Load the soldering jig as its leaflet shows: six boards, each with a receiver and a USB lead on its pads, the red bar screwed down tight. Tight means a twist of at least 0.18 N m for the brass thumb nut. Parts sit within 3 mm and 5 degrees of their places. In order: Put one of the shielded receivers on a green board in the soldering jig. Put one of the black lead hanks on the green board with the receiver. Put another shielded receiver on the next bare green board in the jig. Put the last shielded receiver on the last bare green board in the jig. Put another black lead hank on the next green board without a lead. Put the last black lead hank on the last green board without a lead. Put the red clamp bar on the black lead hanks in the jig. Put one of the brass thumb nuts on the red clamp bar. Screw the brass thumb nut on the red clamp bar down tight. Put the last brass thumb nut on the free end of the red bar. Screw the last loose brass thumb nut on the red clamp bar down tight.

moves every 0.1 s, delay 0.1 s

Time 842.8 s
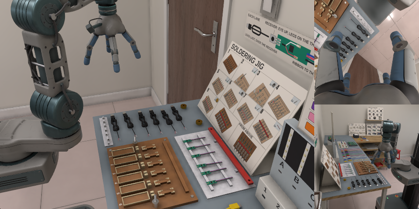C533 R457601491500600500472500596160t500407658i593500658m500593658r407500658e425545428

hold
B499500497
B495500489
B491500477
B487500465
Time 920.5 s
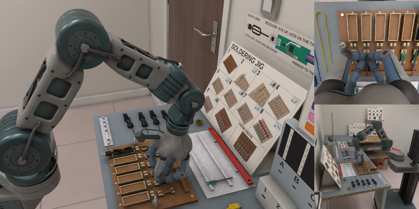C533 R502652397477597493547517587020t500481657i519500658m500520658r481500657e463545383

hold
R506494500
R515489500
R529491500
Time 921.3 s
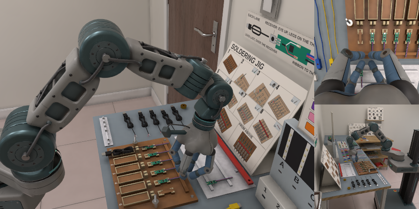C533 R521649397477597493546517587020t500481657i519500658m500520658r481500657e472551385

R540505500
R526507500
R514508501
R506505501
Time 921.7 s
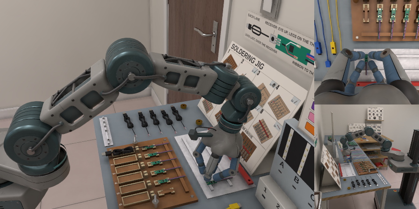C533 R536651397477597494546516587020t500481657i519500658m500520658r481500657e483562388

R502502500
hold
hold
R499506499
R499511499
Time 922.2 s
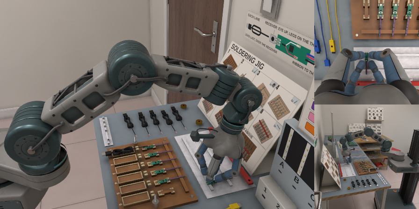C533 R537652397478597494547516587020t500481657i519500658m500520658r481500657e485563389

R500511500
R501508500
R500504500
hold
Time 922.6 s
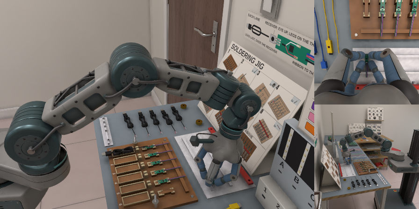C533 R537656397478597494546516587020t500481657i519500658m500520658r481500657e486565389

hold
hold
Rm500497500r503500500
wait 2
Rm500497500r503500500
hold
Rm500497500r503500500
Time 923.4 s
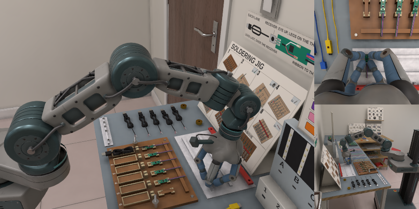C533 R537656397478597494547516587016t500481657i519500658m500516658r485500657e485565389

Rm500497500r503500500
Rm500497500r503500500
Rm500497500r503500500
Rm500497500r503500500
Rm500497500
hold
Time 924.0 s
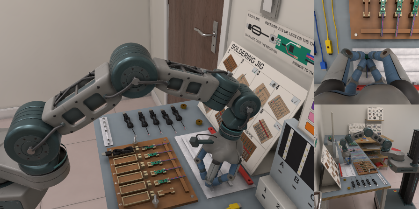C533 R537656397478597494547516587012t500481657i519500658m500512658r488500658e485565389

hold
R500496500
R499491500
R493485498
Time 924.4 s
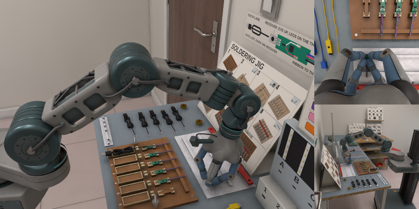C533 R537655397478597494547516587012t500481657i519500658m500512659r488500658e485565389

R483482495
R470485490
R458493487
R453498486500499501500
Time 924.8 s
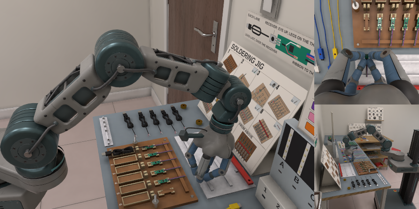C533 R528649394479598494547516587012t500481657i519500658m500512659r488500658e479557386

R452499486500500502500
R459501488e474485484
R468504490
R479506493
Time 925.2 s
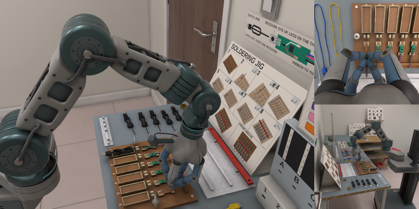C533 R509649389478597494547516587012t500481657i519500658m500512659r488500658e466547379

R489507497
R495506499
hold
hold
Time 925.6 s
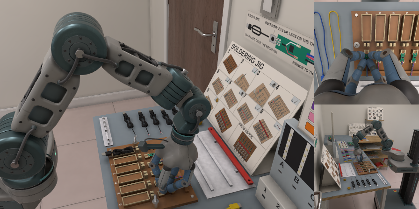C533 R504652387477597494546516587012t500481657i519500658m500512659r488500658e463545377

R500503500
R500506500500499500500
R500506500
R500504500
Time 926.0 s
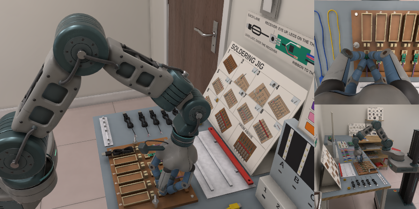C533 R504654387477597494546516587012t500481657i519500658m500512659r488500658e463546378

R500502500
hold
Rm500498499
hold
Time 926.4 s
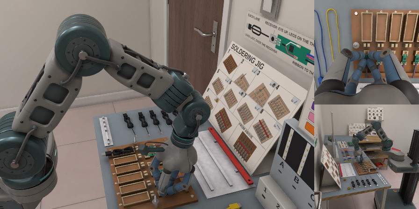C533 R504654387477597494546516587012t500481657i519500658m500512659r488500658e464546378

Rm500508499r492500500
hold
Rr493500500
Rm500506500r494500500
Rm500505501r494500501
